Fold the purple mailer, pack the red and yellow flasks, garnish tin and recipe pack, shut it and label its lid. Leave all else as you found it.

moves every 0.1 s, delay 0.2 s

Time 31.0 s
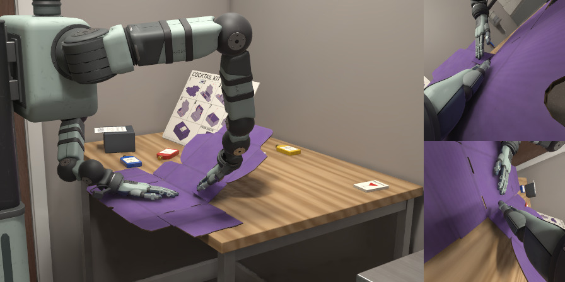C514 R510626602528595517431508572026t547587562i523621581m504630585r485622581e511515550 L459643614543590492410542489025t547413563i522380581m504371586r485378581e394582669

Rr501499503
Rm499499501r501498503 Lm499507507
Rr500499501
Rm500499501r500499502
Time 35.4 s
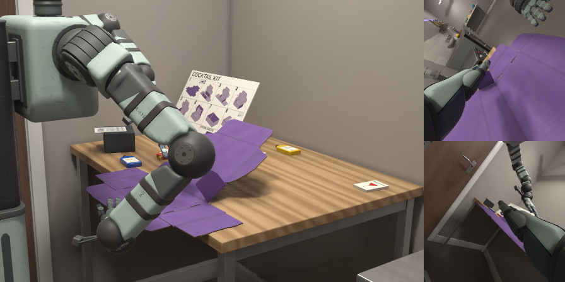C514 R435640563471574561510440579025t547587562i523621581m504629586r485621582e486574503 L470610626505600502442501582025t546413563i522380581m503371586r485378582e418519687

hold
hold
R499500500
hold
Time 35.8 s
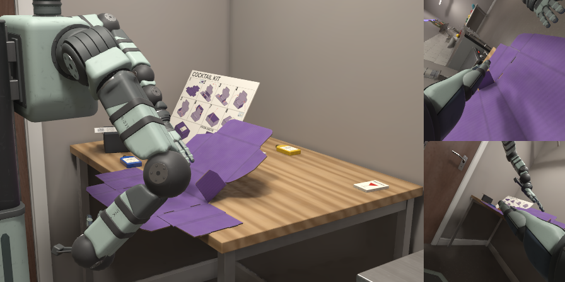C514 R430644562468572561520442579025t547587562i523621581m504629586r485621582e480578501 L470610626505600502442501582025t546413563i522380581m503371586r485378582e418519687

hold
R498500499
L498500500
hold
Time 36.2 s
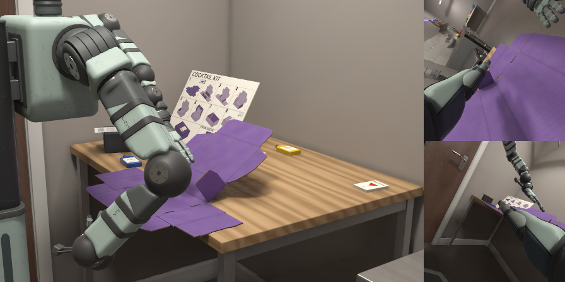C514 R429644562468573561519442579025t547587562i523621581m504629586r485621582e479578501 L470610626505600502442501582025t546413563i522380581m503371586r485378582e418519687

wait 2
L499499500t502501500i500501501
Lt515514508i499507508m500505504r501502502
Lt519537524i498515515m500513512r502508508
Lt502561536i496522518m500525515r503514512
Lt467575534i497521514m500528512r503526517
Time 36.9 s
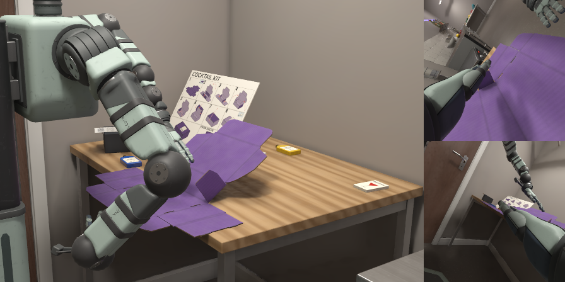C514 R429644562468573561519442579025t547587562i523621581m504629586r485621582e479578501 L470610626505600502442501582029t556420567i522384586m503374589r485379583e418519687

Lt450564519i498515508m500524508
Lt460537505i499510505m500514504r502515507
Lt479518497r501507502
Lt492507498i500503501
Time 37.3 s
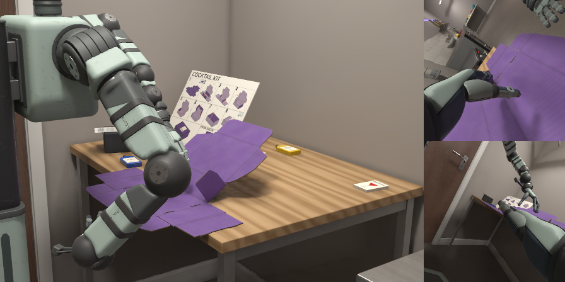C514 R429644562468573561519442579025t547587562i523621581m504629586r485621582e479578501 L470610626505600502442501582080t526499606i518407603m503406604r489405601e418519687

R497504503499500502500 L499510500
R492513509498501506500 L499531500
R489520514498502510500 L498543500i500497499
R488522516498502511500 L498540500
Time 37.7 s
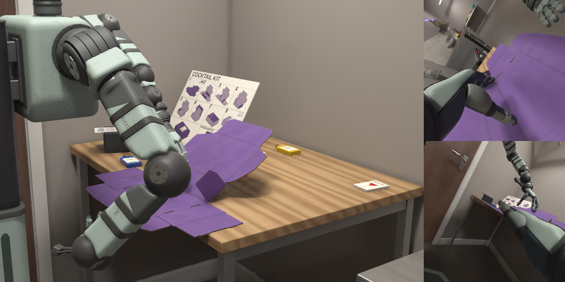C514 R429646563466572560521443580025t547587562i523621581m504629586r485621582e478580502 L470613625506600502442501582081t513510603i518414605m504410605r490410602e419523686

R496517517498501509500 L498531499e503526496
R512506519 L498525499
R522492517 L499518500
R519477511498501499500 L498512501
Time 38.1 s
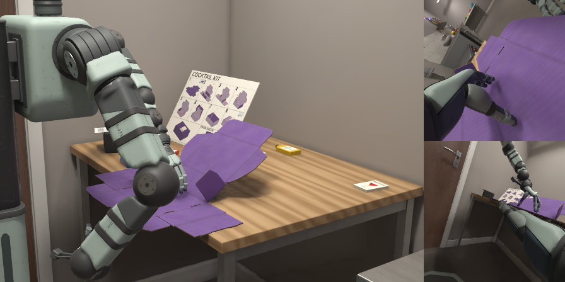C514 R426653570458568559530449580025t547587562i523621581m504629586r485621582e475585508 L470630625505600502442502582081t513511603i518411604m504410605r490410602e421535685

R513468505497501499500
R512464503497501499500e525474489 Lt500496501
R515465505e522473488
R521468510499501500500i498501499 Lt501495502m500498501
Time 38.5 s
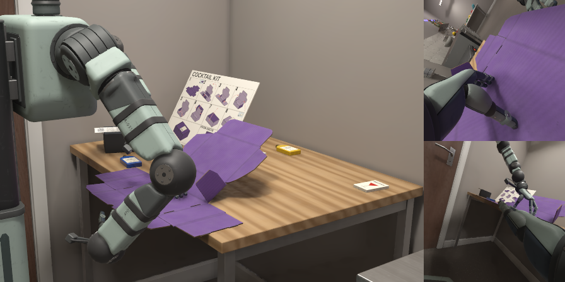C514 R433643574459571557530451582024t547587562i524620582m504627588r485621582e486575506 L471630625507600501442504582081t512514602i518411604m504412604r490410602e421535684

R528475514499500501500 Lt501494502
R534482518500499502500i498500500 Lt501493503m501497502
R533491518501498502500i499500500m499505494r498505496
R526499515501497502500m499505494r496506494 Lt501493503
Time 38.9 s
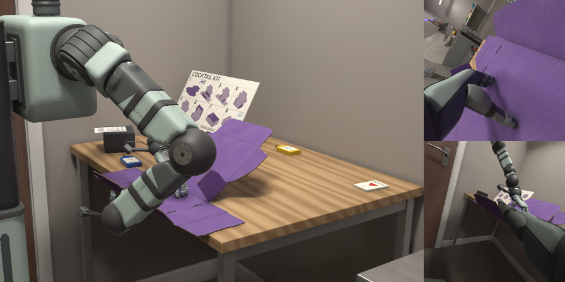C514 R442632578458572555530454584024t547587562i522621581m505626589r488617586e495564504 L471630625508600501442503581081t512513602i518411604m502411605r490410602e422535684

R521504513500498503500m500502498r496506494 Lt501493502
R519505512500498503500i501500500m500499501r495508491 Lm502498501
R515504509
R509503505r493506493 Lt501493503m503498501
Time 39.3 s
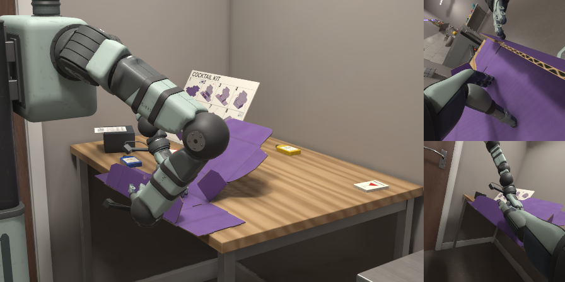C514 R452632584452570553528455585026t547587562i522621581m504630584r491619584e499560508 L471630625508600501442504581081t512511603i518411604m502411605r490410602e421535685

R504502502499500501500r492504495
Rr491503497
L496512501m503498500
Rr491500499
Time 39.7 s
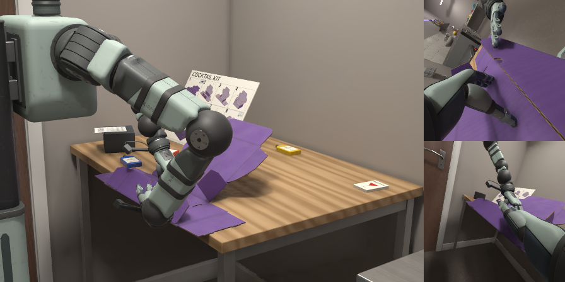C514 R454632585451570552527455585025t547587562i523621581m504629585r490624579e500560509 L471630625508600501442504581081t513512603i518411604m503410606r490410602e421535685

Rr490499500 Lt501492502
Rr490499500
Rr489500498
Rr489498501
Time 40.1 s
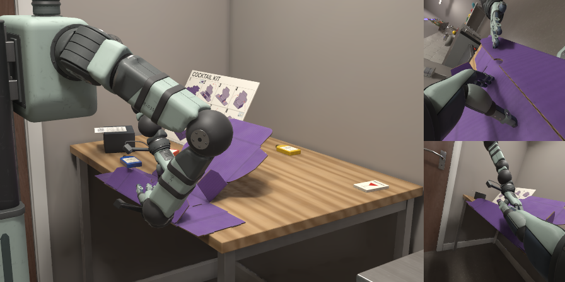C514 R454632585451570553527455585025t547587562i523621581m504629585r488623580e500560509 L471630625507600502441503581081t513512603i518411604m503410605r490410602e421535684

R502502500r488500497 Lt501491503
Rr489497501
Rr489500497
Rr489497500 Lt501491503
